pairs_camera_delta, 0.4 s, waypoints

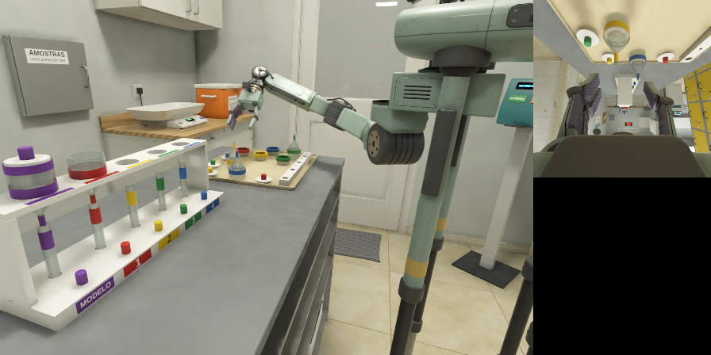R -94 -196 1144, -28 85 -44, 93 13 -33, 70. Base. Camera 343, 2 -95 -32

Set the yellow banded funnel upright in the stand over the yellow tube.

position x=-4 y=+10 z=+26 rotation rx=-0.4 ry=+0.7 rz=+0.3 | base forward=+0 left=+0 turn_left=+0.0
